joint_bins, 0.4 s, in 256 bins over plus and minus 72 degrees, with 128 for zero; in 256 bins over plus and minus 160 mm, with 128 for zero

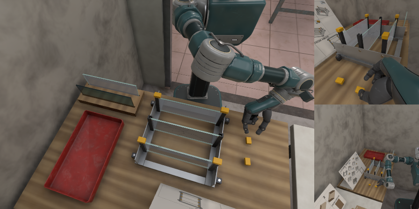R joints 104 -9 -109 93 -101 115 25, 496 93 67, 64 -4 -77, -7 -100 -1, 13, tips 15 27 124, 16 66 126, 6 44 74, -10 39 65, -22 40 59. Torso joints 591. Camera 766 -203 731, -48 -8 -87, -6 100 -6

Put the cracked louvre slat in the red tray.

135 128 129 129 134 127 127 34 128 128 128 128 128 128 128 128 128 128 129 128 128 128 128 127
